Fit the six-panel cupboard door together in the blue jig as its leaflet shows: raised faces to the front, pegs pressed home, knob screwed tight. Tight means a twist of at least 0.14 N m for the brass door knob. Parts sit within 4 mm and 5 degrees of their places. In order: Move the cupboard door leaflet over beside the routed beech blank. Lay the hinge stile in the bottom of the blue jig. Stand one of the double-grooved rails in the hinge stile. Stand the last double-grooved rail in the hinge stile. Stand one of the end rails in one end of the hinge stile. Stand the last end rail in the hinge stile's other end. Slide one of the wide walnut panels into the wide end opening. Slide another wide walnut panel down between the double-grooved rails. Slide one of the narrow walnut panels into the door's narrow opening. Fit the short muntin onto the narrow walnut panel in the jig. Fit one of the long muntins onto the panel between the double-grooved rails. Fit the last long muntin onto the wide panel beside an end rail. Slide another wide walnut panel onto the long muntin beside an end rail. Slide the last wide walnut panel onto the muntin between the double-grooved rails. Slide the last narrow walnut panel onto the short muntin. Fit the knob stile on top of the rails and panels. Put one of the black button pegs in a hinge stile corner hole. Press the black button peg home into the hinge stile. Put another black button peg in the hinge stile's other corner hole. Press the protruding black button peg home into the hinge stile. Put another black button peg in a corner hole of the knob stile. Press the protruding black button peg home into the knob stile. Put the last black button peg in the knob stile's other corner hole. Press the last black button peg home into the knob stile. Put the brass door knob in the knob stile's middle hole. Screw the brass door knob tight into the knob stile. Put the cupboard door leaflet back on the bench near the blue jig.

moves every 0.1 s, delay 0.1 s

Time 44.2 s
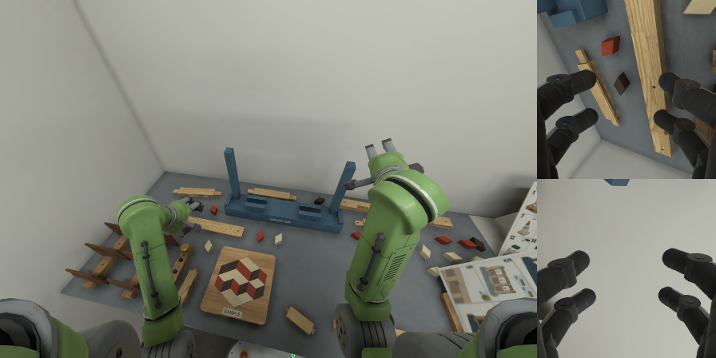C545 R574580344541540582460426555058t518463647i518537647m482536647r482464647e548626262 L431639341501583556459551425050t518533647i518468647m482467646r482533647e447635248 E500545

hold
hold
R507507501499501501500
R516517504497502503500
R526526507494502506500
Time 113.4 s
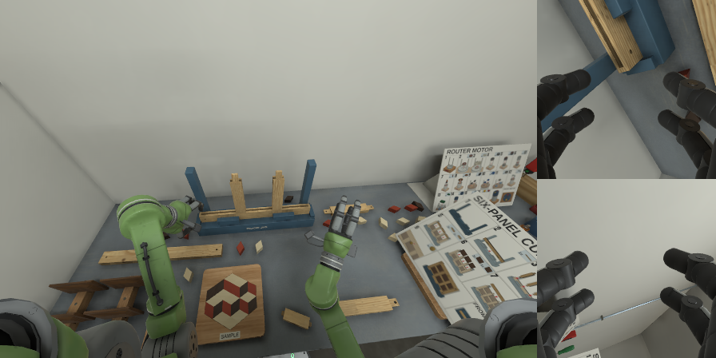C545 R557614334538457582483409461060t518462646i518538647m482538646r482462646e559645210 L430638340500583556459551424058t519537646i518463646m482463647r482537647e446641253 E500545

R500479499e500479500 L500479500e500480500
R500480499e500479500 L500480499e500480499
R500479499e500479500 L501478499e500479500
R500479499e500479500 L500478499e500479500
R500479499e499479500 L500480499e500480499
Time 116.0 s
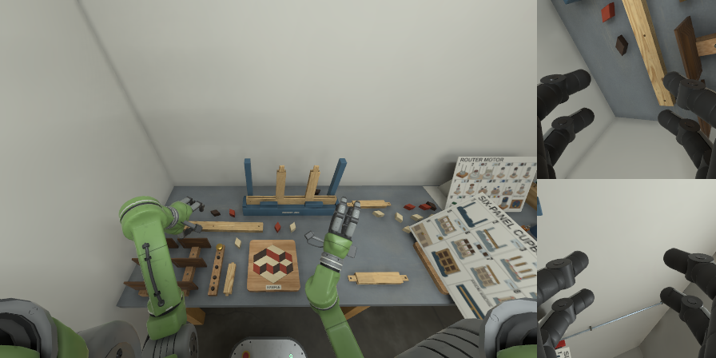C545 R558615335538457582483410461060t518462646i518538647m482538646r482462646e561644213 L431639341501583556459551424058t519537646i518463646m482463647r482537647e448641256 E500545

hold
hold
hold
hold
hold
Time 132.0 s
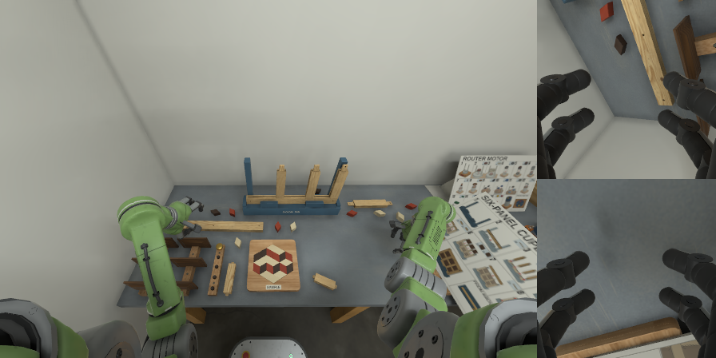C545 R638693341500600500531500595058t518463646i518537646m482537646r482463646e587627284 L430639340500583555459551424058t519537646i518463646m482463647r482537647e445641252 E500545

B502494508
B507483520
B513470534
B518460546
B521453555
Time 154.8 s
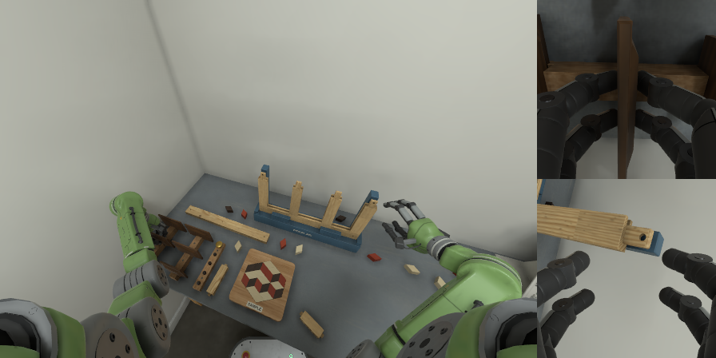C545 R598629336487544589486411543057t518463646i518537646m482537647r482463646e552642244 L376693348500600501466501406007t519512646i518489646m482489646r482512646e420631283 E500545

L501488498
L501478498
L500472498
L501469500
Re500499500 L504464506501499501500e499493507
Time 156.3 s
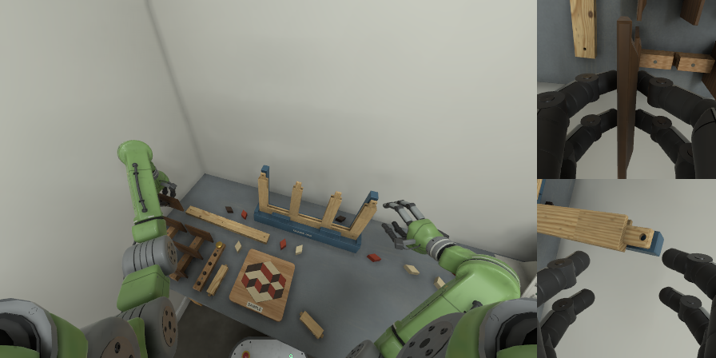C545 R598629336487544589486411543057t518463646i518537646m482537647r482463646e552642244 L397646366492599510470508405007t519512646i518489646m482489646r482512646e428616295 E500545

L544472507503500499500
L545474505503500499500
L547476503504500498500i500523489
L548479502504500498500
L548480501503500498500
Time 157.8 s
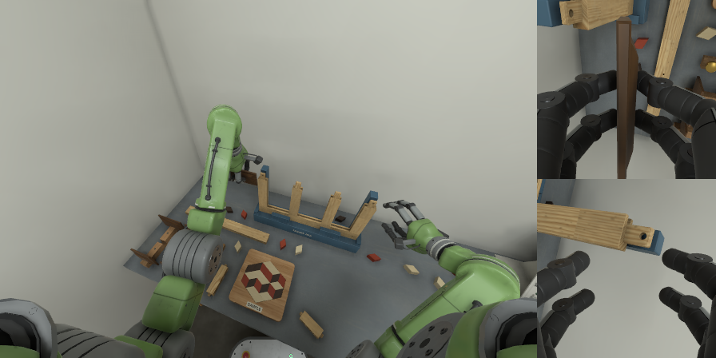C545 R598630336487544589486411543057t518463646i518537646m482537647r482463646e552642244 L475617371501596529472528408007t519512646i518488646m482489646r482512646e460600290 E500545

L551494497505501496500
L549496497506501495500
Re500501500 L543498497506501494500e512494488
L533500498506501494500
L517500499505501496500
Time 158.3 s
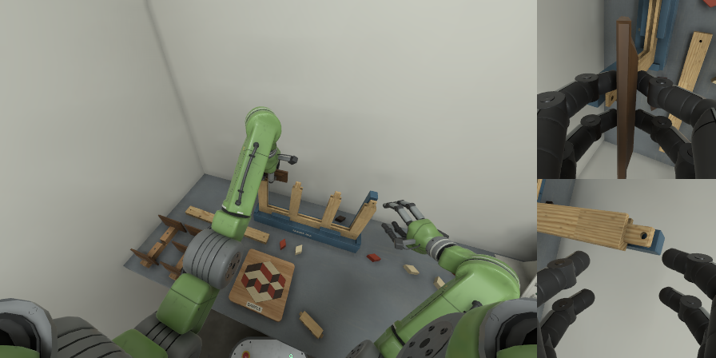C545 R598630336487544589486411543057t518463646i518537646m482537647r482463646e551643244 L502615370509593537473538412007t519512646i518488646m482489646r482512646e470599288 E500545

hold
hold
hold
hold
hold
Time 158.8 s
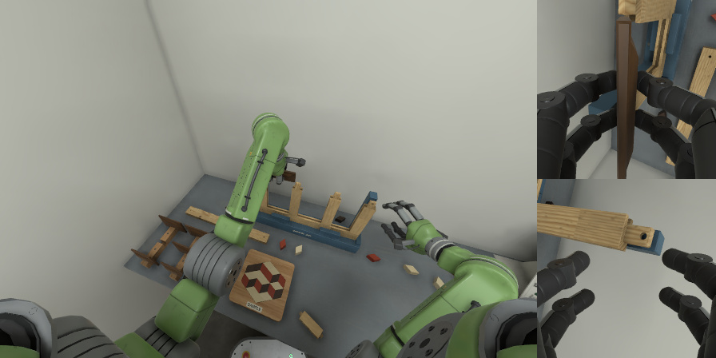C545 R598630336487544589486411543057t518463646i518537646m482537647r482463646e552643244 L506616371512591541473542413007t519512646i518488646m482489646r482512646e471601287 E500545

L498500498
hold
hold
hold
L498506502
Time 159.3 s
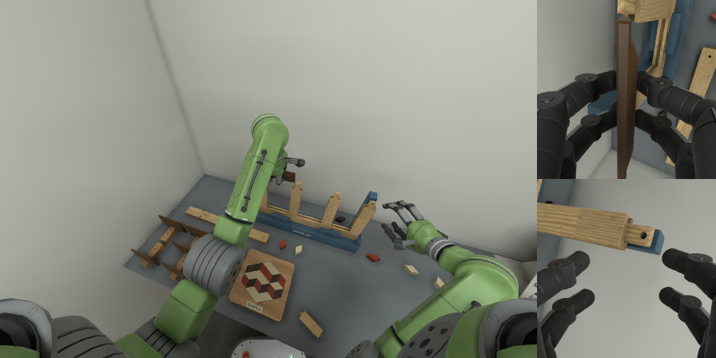C545 R598630336487544589486411543057t518463646i518537646m482537647r482463646e552643244 L506616371512591541473542413007t519512646i518488646m482489646r482512646e470601286 E500545

L499511504499500500500
L500510503
L501505501
L501504501500502500500
R499499498 L500504501500503500500
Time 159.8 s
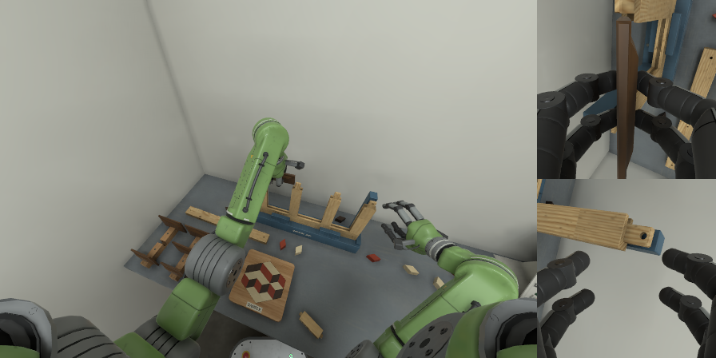C545 R598630336487544589486411543057t518463646i518537646m482537647r482463646e552643244 L507620372512591540473541413007t519512646i518488646m482489646r482512646e470602287 E500545

L499505502500503500500
L499506502500503499500
L499507502
L499508502501501500500i500523490r500478488
L499506500
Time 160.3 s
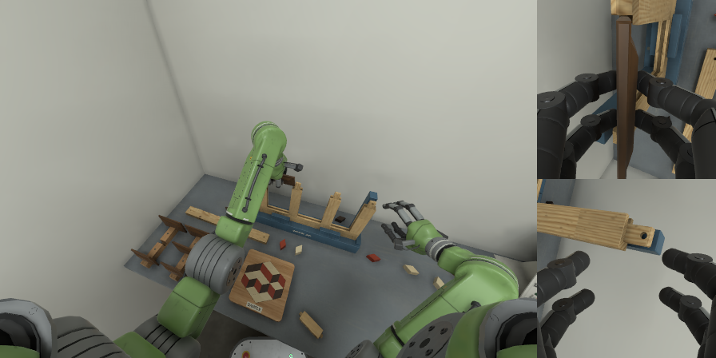C545 R598630336487544589486411543057t518463646i518537646m482537647r482463646e552643244 L507624374514591539469541414007t519512646i518488646m482489646r482512646e470604288 E500545

L499505498500500500500
L498503498498500501500
L498502499496500501500
L500500502492500502500
L501500504489500504500
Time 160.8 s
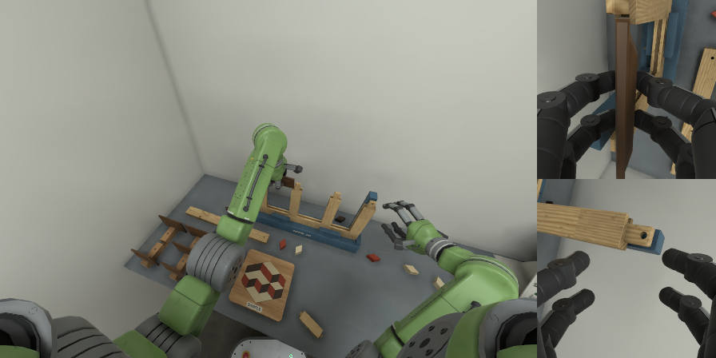C545 R598630336487544589486411543057t518463646i518537646m482537647r482463646e552643244 L507627374513593535468537413007t519512646i518488647m482488646r482511646e470604289 E500545

L501499507488500505500
L502499508487500505500
L502500507486500505500
L502500506487500505500
L501500506488500504500e510475527
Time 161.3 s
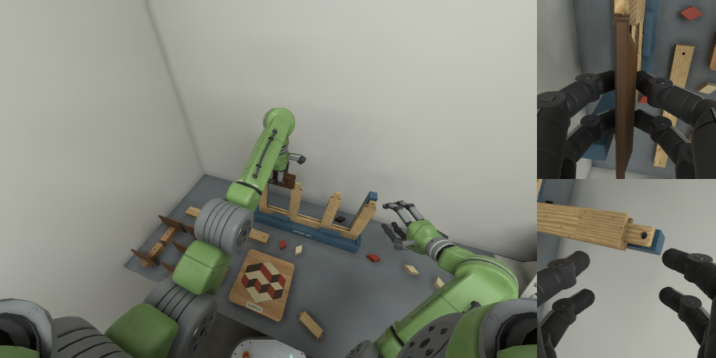C545 R598631336487544589486411543057t518463646i518537646m482537647r482463646e551643244 L508627378504599511466512407007t519511646i518488647m482488646r482511645e475588301 E500545

L501500505490500503500e509481525
L499500502494500502500
hold
hold
hold
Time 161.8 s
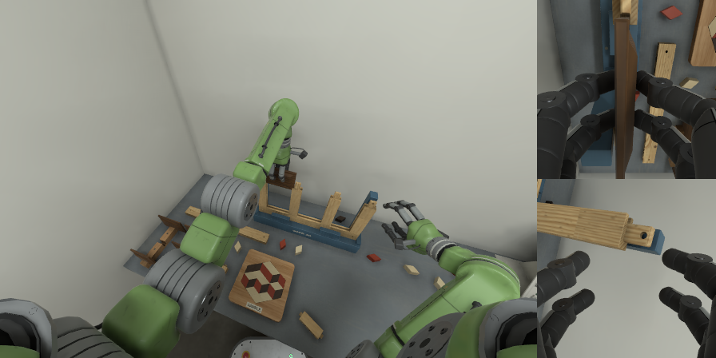C545 R598630335487544589486411543057t518463646i518537646m482537647r482463646e552643244 L508627379499600498466498406007t519511646i518488647m482488646r482511645e478578310 E500545

hold
L499512499502500499500
L499527499503500498500
L498537498507500496500
L497539497511500495500
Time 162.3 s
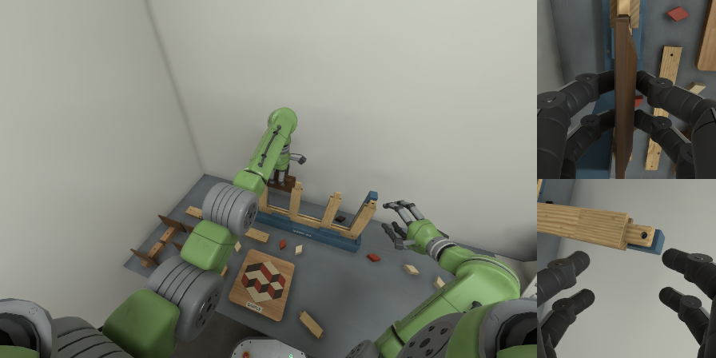C545 R598630335487544589486411543057t518463646i518537646m482537647r482463646e552643244 L509635380501600502466502406007t519511646i518488647m482488646r482511645e478584309 E500545

L497541496513500495500
L498540496513500496500i500524488m500523488r500479490
L498539496512500496500
L499537497511500496500
L499535499
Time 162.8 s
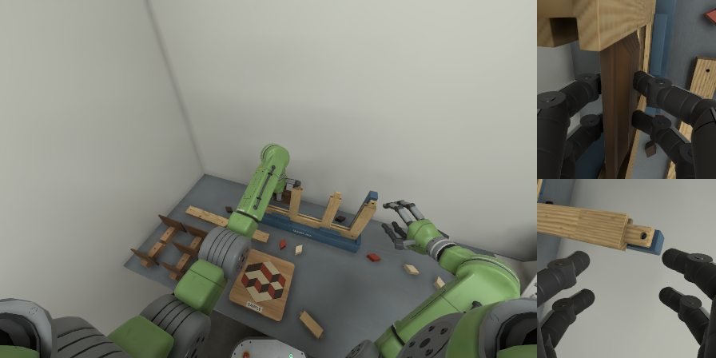C545 R598630336487544589486411543057t518463646i518537646m482537647r482463646e552643244 L508656379510597523467525409007t519510646i518487648m482487647r482511645e473610297 E500545

L499532500
L499523500r500481491
L499516499
L499511499502500500500
L499509499
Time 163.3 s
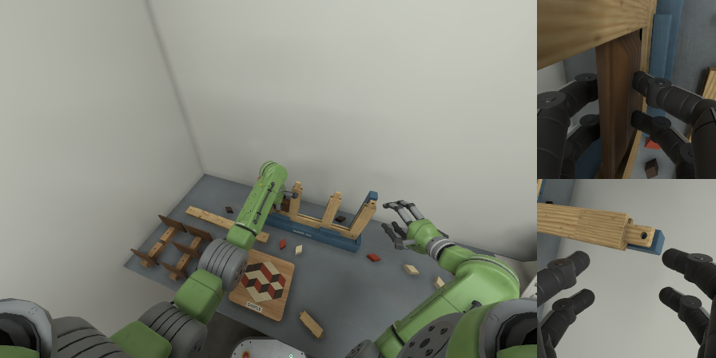C545 R598630336487544589486411543057t518463646i518537646m482537647r482463646e552643244 L508670379511596526467528410007t519510646i518487648m482487647r482510644e471618292 E500545

Lt500486494i500526487m500525487r500482492
L499502500
hold
hold
L500501500500500500500t500490496i500520491m500519491r500486495
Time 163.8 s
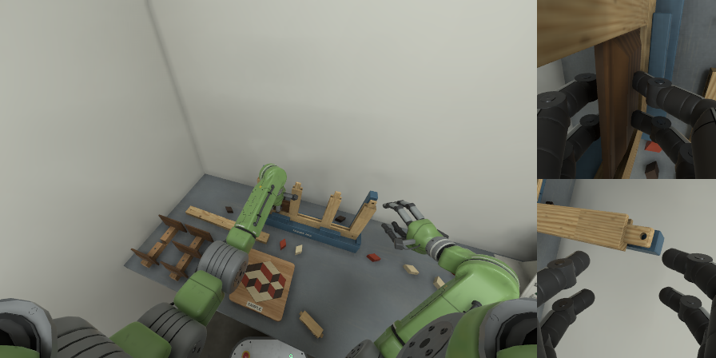C545 R598630336487544589486411543057t518463646i518537646m482537647r482463646e552643245 L508671380511596527467529410007t519510645i518487648m482487647r482510644e471619292 E500545

Lt500496499i500507498m500507498r500495499
Lt500501500i500499500m500499500r500501500
Lr500501500
Lt500502500i500499499m500499499r500502500
Lt500502500i500498499m500498499r500502500
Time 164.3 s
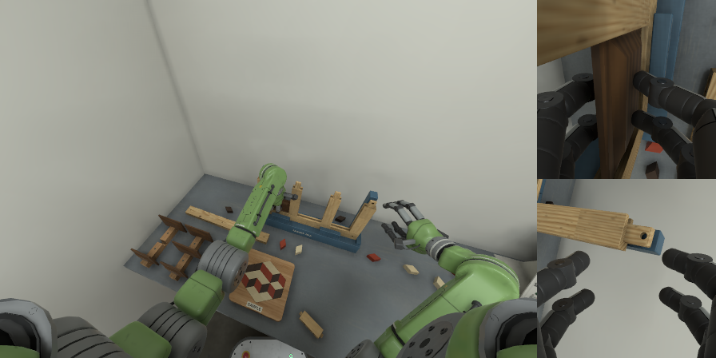C545 R598630336487544589486411543057t518463646i518537646m482537647r482463646e552643245 L508671380511596527467529410011t519512646i518485648m482485648r482512645e471619292 E500545

Lt500506500i500494499m500494499r500506500
Lt500511500i500491499m500492500r500512501
Lt500509500i500493499r500510501
Lr500505501
Lt500501501i500499500m500499500
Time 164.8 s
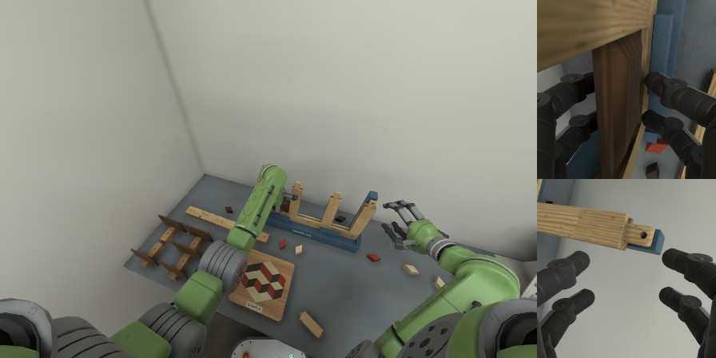C545 R598630336487544589486411543057t518463646i518537646m482537647r482463646e552643244 L509672379511596527467529410030t519523646i518477647m482478647r482523646e471619292 E500545

hold
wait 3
L498487498t500504500i500497500m500496500r500504501e500499502
L498474497e501496502
L497469494
L495471489r500502500
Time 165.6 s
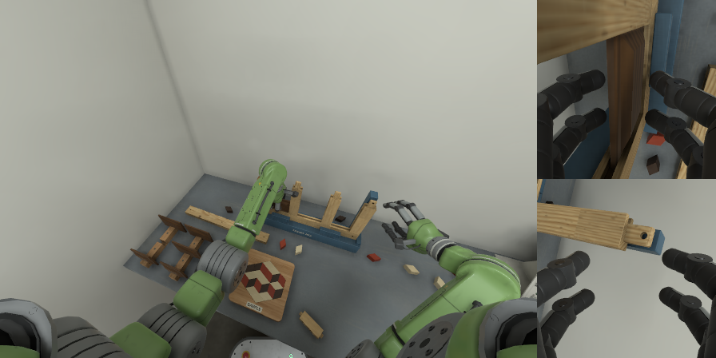C545 R598630336487544589486411543057t518463646i518537646m482537647r482463646e552643244 L508665379511596528467530410036t519526647i518474647m482474647r482526647e471619292 E500545

L491479476
L486488465
L478496461498500500500
L471500465497499501500
L460504479496499502500
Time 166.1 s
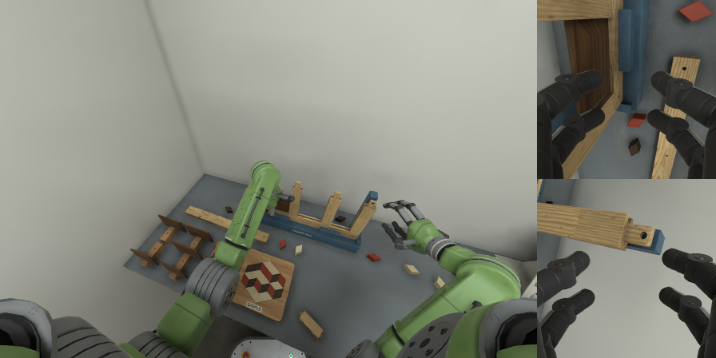C545 R598630336487544589486411543057t518463646i518537646m482537647r482463646e552643244 L501657364511596527467529410038t519527647i518473647m482473647r482527647e466621282 E500545

L452508493496500502500
L448510501496500501500
L448510503496500501500
L448509503496500502500
L448509502497500502500
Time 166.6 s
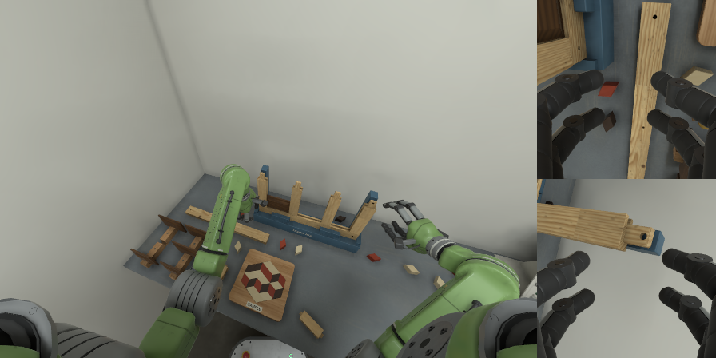C545 R598630336487544589486411543057t518463646i518537646m482537647r482463646e552643244 L476661362509597521467523408038t519527647i518473647m482473647r482527647e457624276 E500545

L448508502498500501500e484504504
Re502501501 L449508502498500501500e484505506
L449508503498499502500
L448508504498499502500
L448508504497500502500
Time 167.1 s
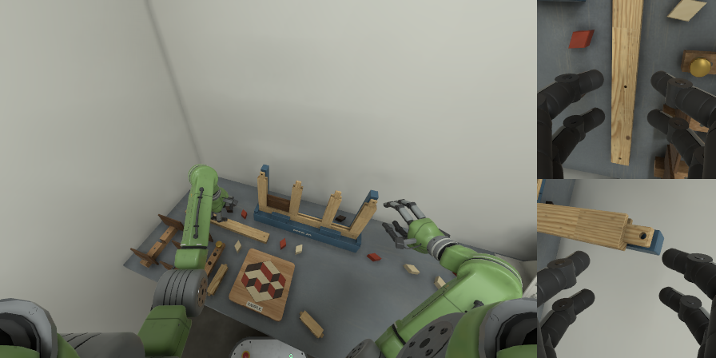C545 R598629336487544589486411543057t518463646i518537646m482537647r482463646e553643245 L449665364507598516467518407038t519527647i518473647m482473647r482527647e448625279 E500545

L448507503
L448506503498500501500
L449507502498499502500
L449507502498500502500
L449507502498500502500
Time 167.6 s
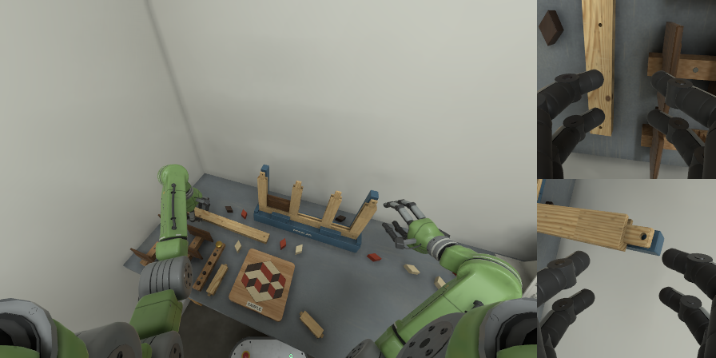C545 R598629336487544589486411543057t518463646i518537646m482537647r482463646e553643245 L421670366505599511467513407038t519527647i518473647m482473647r482527647e438623285 E500545

L449506502498500502500
L449506502498499502500
L449507502498499502500
L451508501497500502500
L458508501497500502500
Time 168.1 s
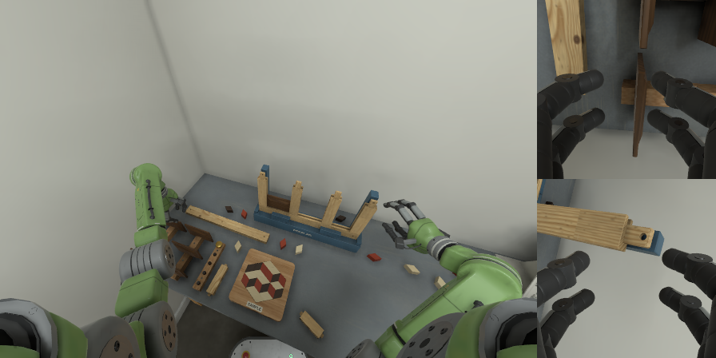C545 R598629336487544589486411543057t518463646i518537646m482537647r482463646e553643244 L394674367503600506467507406038t519527647i518473647m482473647r482527647e426618292 E500545

L468508501497500502500
L483505500
L495501499
L501499499
hold
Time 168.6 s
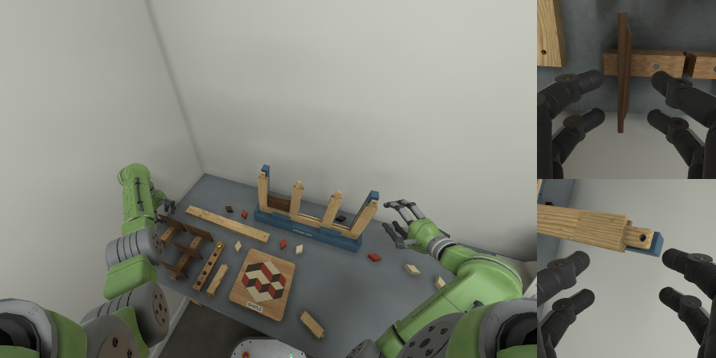C545 R599629335487544589486411543057t518463646i518537646m482537647r482463646e553643244 L382677367502600503466503406038t519527647i518473647m482473647r482527647e418613297 E500545

hold
hold
L501500500
L502500500
hold
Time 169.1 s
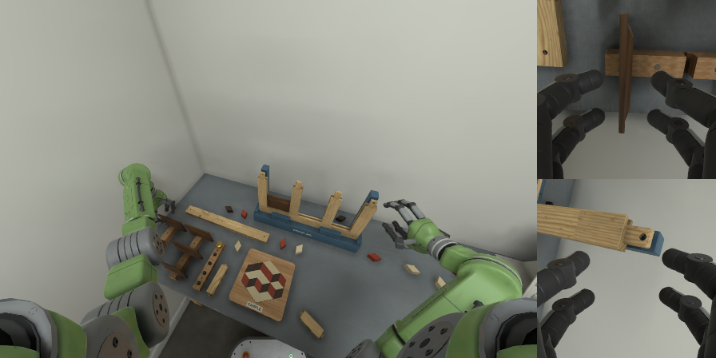C545 R598629336487544589486411543057t518463646i518537646m482537647r482463646e553643244 L382677367502600503466503406038t519527647i518473647m482473647r482527647e418613298 E500545

hold
hold
L501508499
L502517499
L502521499
L501520500500500501500
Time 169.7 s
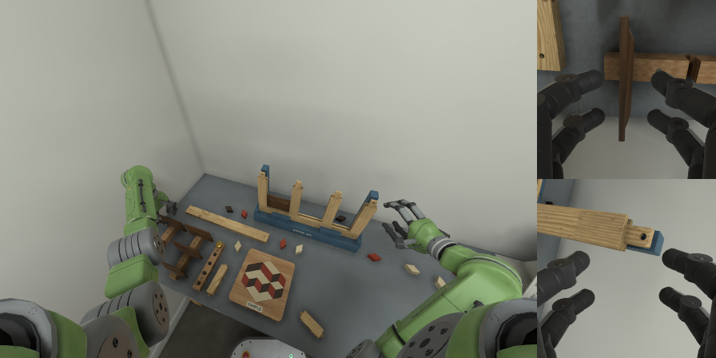C545 R598629336487544589486411543057t518463646i518537646m482537647r482463646e553643245 L383681368502600503467503406038t519527647i518473647m482473647r482527647e418614298 E500545

L501520500
L501517499
L501514499
L500511499
L500506499
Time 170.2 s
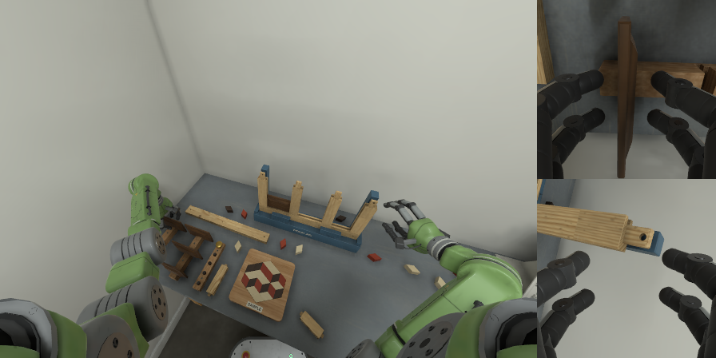C545 R598629336487544589486411543057t518463646i518537646m482537647r482463646e553643244 L383691368501600502466502406038t519527647i518473647m482473647r482527647e418616299 E500545

hold
hold
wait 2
Lt500496500i500504500m500504500r500497500
Lt500494500i500506500m500506500r500494500
Lt500494500
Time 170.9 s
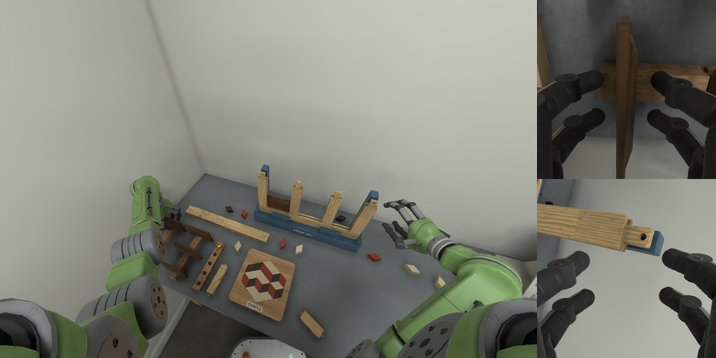C545 R598629336487544589486411543057t518463646i518537646m482537647r482463646e553643244 L383693368501600503467503406036t519526647i518474647m482474647r482527647e418616299 E500545

Lt500494500i500506500m500506500r500494500
Lt500494500i500506500m500506500r500494500
Lt500494500i500506500m500506500r500494500
Lt500494500i500506500m500506500r500494500
Lt500494500i500506500m500506500r500494500
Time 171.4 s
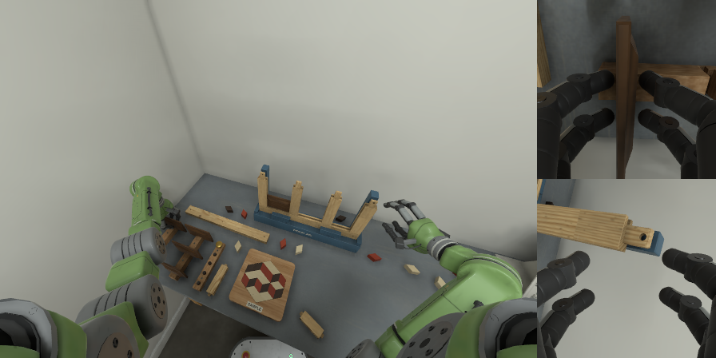C545 R598629336487544589486411543057t518463646i518537646m482537647r482463646e553643244 L383693368501600503467503406017t519516647i518483647m482483647r482518647e418616299 E500545

Lt500494500i500506500m500506500r500494500
Lt500499499i500502499m500506499r500494499
Lt500496498i500506498m500505498r500495498
Lt500490495i500515493m500514493r500487494
Lt500484493i500523489m500522489r500479490
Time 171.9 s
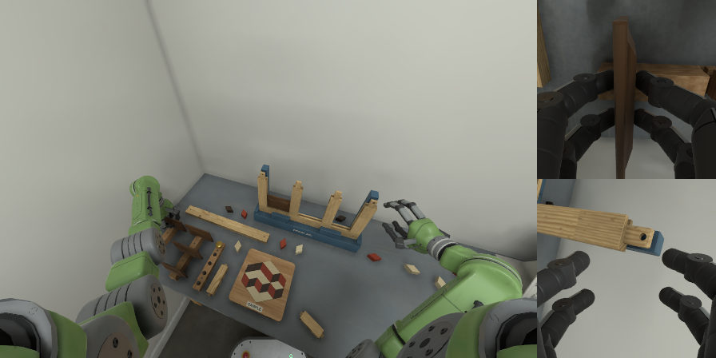C545 R598629336487544589486411543057t518463646i518537646m482537647r482463646e553643244 L383693368501600503467503406010t519512647i518487647m482487647r482513647e418616299 E500545

Lt500482492i500525488m500524488r500477488
Li500524488
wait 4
L501498499
hold
hold
hold
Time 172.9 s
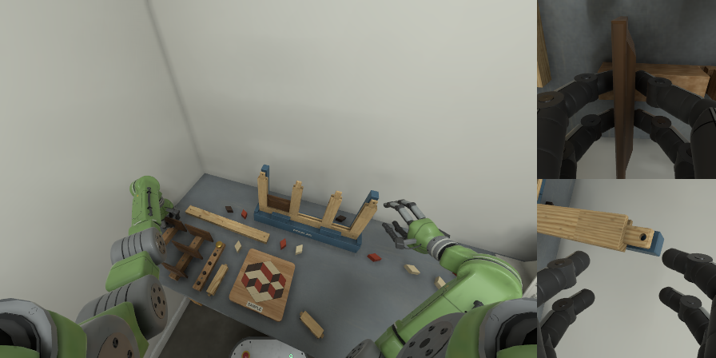C545 R598629336487544589486411543057t518463646i518537646m482537647r482463646e553643244 L383693368501600503467503406007t519511647i518488647m482488647r482512646e418616299 E500545

L500488498
L500477498
L500470498
L502468498501500500500e502498497
L507463503505500502500e507503492
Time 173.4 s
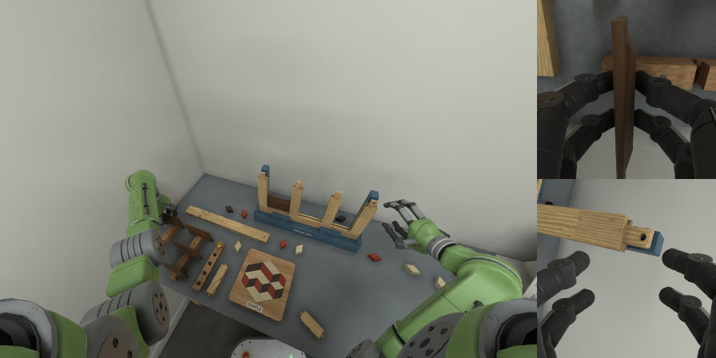C545 R598629335487544589486411543057t518463646i518537646m482537647r482463646e553643244 L383684368501600503467503406007t519511647i518488647m482488647r482512646e419615298 E500545

L514461508508500504500e513507490
L524459511509500504500
L531460512508499503500
L536460512506499502500
L537462510505500501500
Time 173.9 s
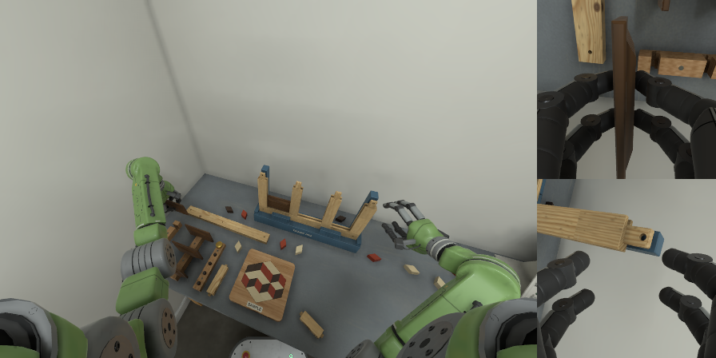C545 R598629336487544589486411543057t518463646i518537646m482537647r482463646e552643244 L394664373494598517467514407007t519511647i518488647m482488647r482512646e426618293 E500545

L539463508505500500500
L540465505504500500500
L541466503503500500500
L542467502503500499500
L544468501503500499500
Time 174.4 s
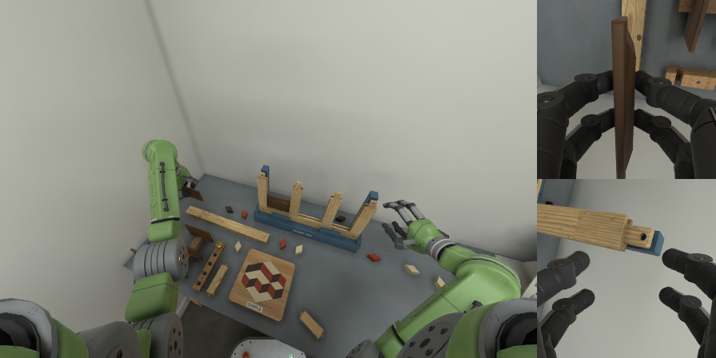C545 R598629336487544589486411543057t518463646i518537646m482537647r482463646e552643244 L414645377493596525466521408007t519511647i518488647m482488647r482512646e435615292 E500545

L545469500503500499500
L545471498502500498500
L546472497502500498500
L547475495502500498500e519490501
L548476495502500498500
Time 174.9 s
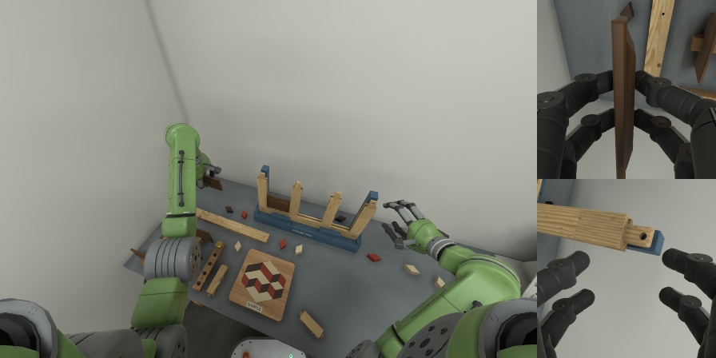C545 R598629336487544589486411543057t518463646i518537646m482537647r482463646e552643244 L438630377494595530467527409007t519511647i518488647m482488647r482512646e445609291 E500545

L548477494502500498500
L548478493502500498500
L549480491
L549481491501500498500
L549483490502500497500
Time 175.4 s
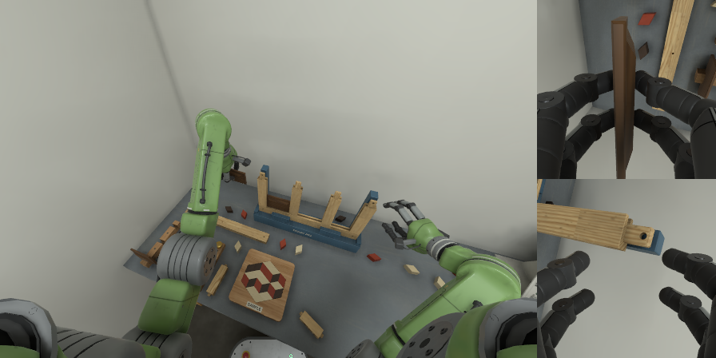C545 R598629336487544589486411543057t518463646i518537646m482537647r482463646e552643244 L464618374497594534468531410007t519511647i518488647m482488647r482512646e455603290 E500545

L549485489502500497500e520492497
L550487489501500497500e521493499
L550488489501500497500e522494499
L550490488502501497500
L550492487502501497500
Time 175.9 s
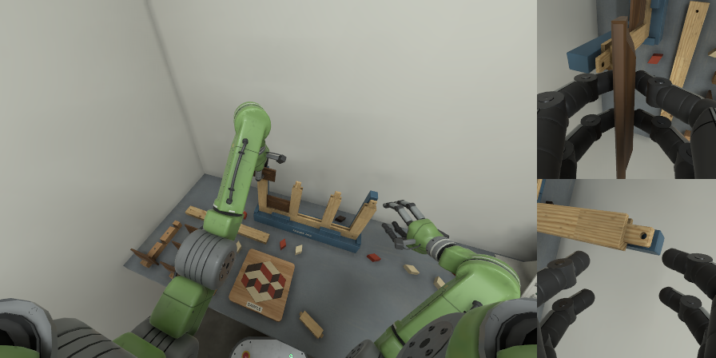C545 R598630336487544589486411543057t518463646i518537646m482537647r482463646e552643244 L491611369501593537470535411007t519511647i518488647m482488647r482512646e467599288 E500545

L550494486501500497500
L550497486501500497500
L550499486501500497500
L550501486502501496500
L549505486502501496500
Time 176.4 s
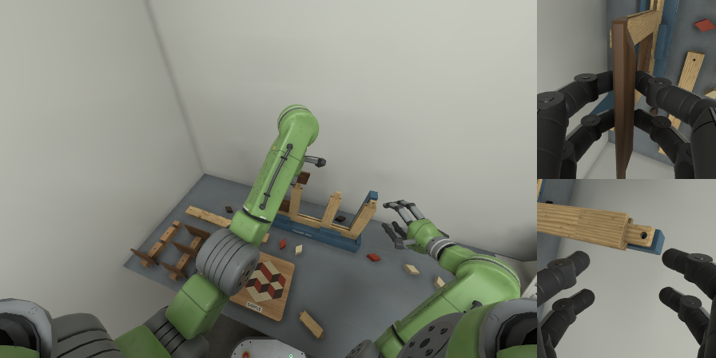C545 R598630336487544589486411543057t518463646i518537646m482537647r482463646e552643244 L519610363505592539471538412007t519511647i518488647m482488647r482512646e478595286 E500545

Re501499500 L547507487502500496500e521505497
L540509489501500495500
L531510492501501495500
L516507496
L504502498
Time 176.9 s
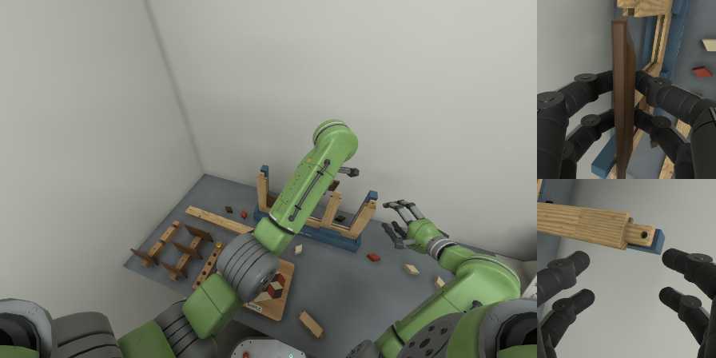C545 R598629336487544589486411543057t518463646i518537646m482537647r482463646e551643244 L541614358511591540473542413007t519511647i518488647m482488647r482512646e488597284 E500545

hold
hold
hold
hold
L498499498
L497499498
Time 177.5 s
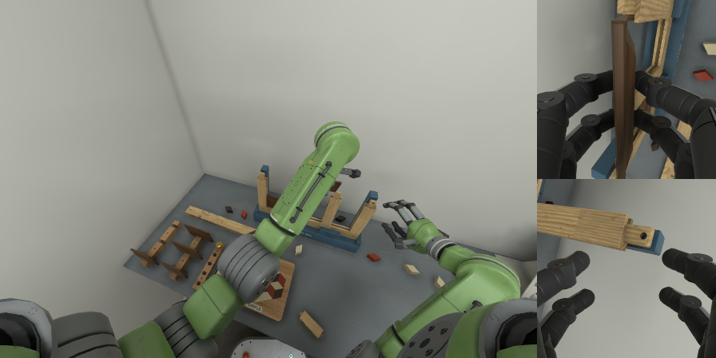C545 R598629336487544589486411543057t518463646i518537646m482537647r482463646e552643244 L541615358512591541473542413007t519511647i518488647m482488647r482512646e488598284 E500545

hold
hold
hold
hold
L500505502502501498500
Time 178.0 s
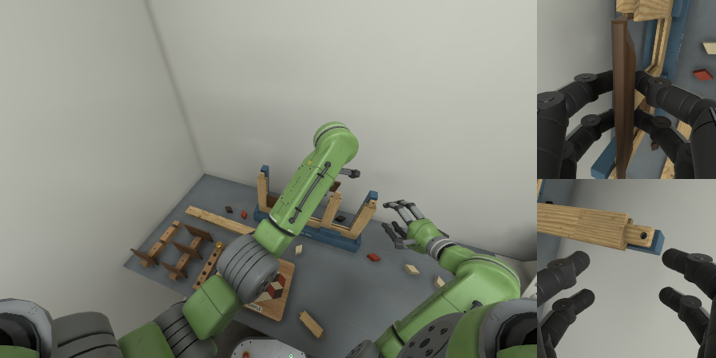C545 R598629336487544589486411543057t518463646i518537646m482537647r482463646e552643244 L541615358512591541473542413007t519511647i518488647m482488647r482512646e488598284 E500545

L501510505503503497500
L500510504502503497500
L501505501501502498500
L501504500501502499500
L500504501500503500500
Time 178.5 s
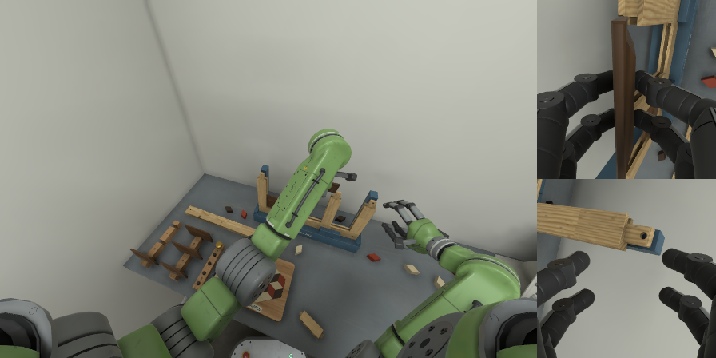C545 R598629336487544589486411543057t518463646i518537646m482537647r482463646e552643244 L542619360517589542472546416007t519511647i518488647m482488646r482512646e487602283 E500545

L499505502500503500500
L499506502500503499500
L499508502
L498507502500501500500
L498506501
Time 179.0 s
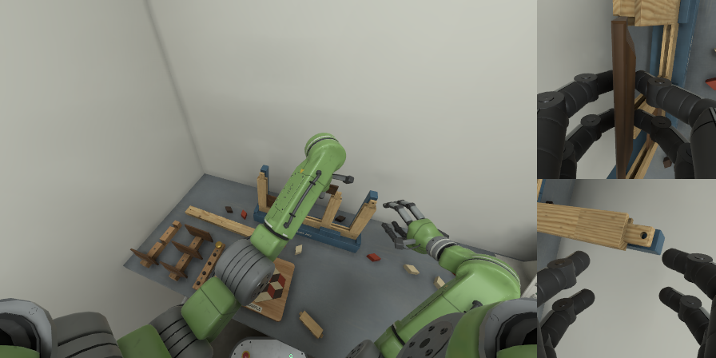C545 R598629336487544589486411543057t518463646i518537646m482537647r482463646e552643244 L542623361519589541468546417007t519511647i518488647m482488646r482512646e486604284 E500545

L498504499
L499503498498500501500
L499502498496500501500
L500500502493500502500
L501500505490500504500
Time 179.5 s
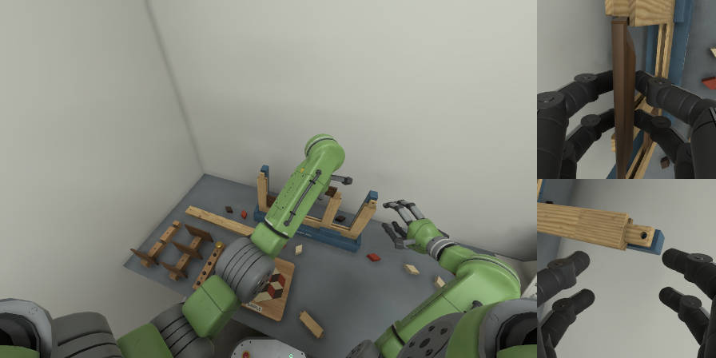C545 R598629336487544589486411543057t518463646i518537646m482537647r482463646e552643244 L542625362518591538467541415007t519511647i518488647m482488646r482512646e486603285 E500545

L502498507488500505500
L502499507486500505500
L502499508486500504500
L502500507487500504500
L501500506488500504500
